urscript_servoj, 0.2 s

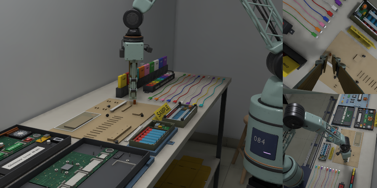R joints 44 30 116 -1 34 169, 506 -463 878, 0 0 -100, 53 85 -1, 19. Torso joints 15. Base. Camera 1403 696 1299, -61 -74 -28, -78 63 2
servoj([0.7685, 0.5273, 2.0248, -0.0104, 0.5909, 2.9414])
rq_move(228)
set_torso([0.015])
set_base([0.000, 0.000, 0.0000])

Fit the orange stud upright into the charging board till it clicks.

servoj([0.7691, 0.5289, 2.0245, -0.0100, 0.5894, 2.9458])
